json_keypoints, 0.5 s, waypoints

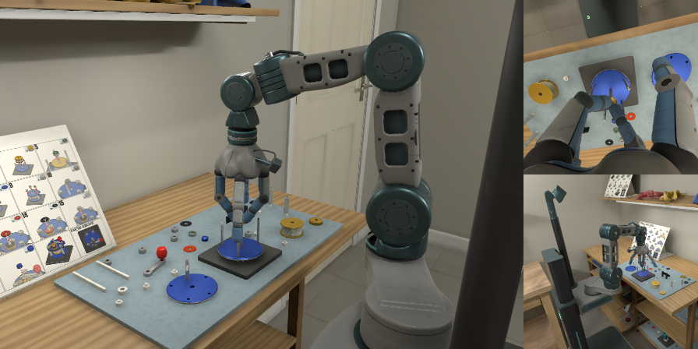R 445 -64 110, 0 0 -100, 83 56 0, 2, tips 0 -11 157, 98 0 156, 0 11 158, -97 0 156. Base. Camera -105 641 507, 55 -77 -32, -81 -58 2
{"arm": {"points": [444.6, -64.2, 230.2, 435.5, -69.9, 110.2, 453.8, -57.6, 110.3], "thumb": [0.0, -10.6, 157.5], "index": [97.8, 0.0, 155.8], "middle": [0.0, 10.5, 158.0], "ring": [-97.2, 0.0, 155.7]}, "base": [0.0, 0.0, 0.000]}

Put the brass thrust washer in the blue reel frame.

{"arm": {"points": [444.6, -64.2, 229.2, 430.9, -73.0, 109.1, 458.4, -54.5, 109.2], "thumb": [0.0, -16.7, 157.1], "index": [119.7, 0.0, 142.1], "middle": [0.0, 16.8, 157.5], "ring": [-118.1, 0.0, 143.4]}, "base": [0.2, 0.0, 0.000]}
